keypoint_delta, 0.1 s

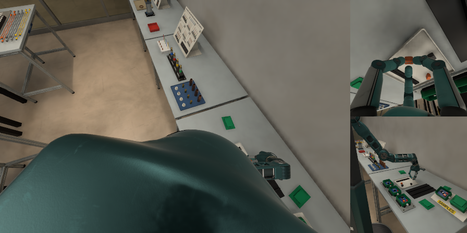R 488 804 68, -16 99 7, -81 -9 -58, 16, tips 0 -18 152, 17 10 152, -10 6 149. Base. Camera 859, 0 90 43, 100 0 0

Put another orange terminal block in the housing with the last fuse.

R495496497485498489512501503t500505498i493496497m500499500 B500500500
